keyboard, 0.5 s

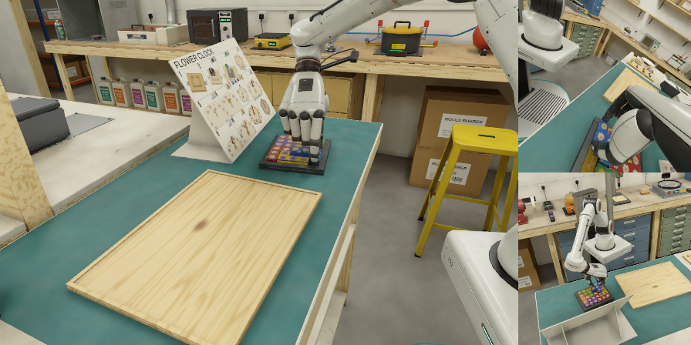R 134 376 794, 10 99 -3, -27 -1 -96, 29, tips 22 32 176, 21 100 178, 9 64 89, -15 61 80, -31 59 73. Camera 424, -1 48 88, 100 3 0

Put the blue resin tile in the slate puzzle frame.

> a3 f4 w1 x15
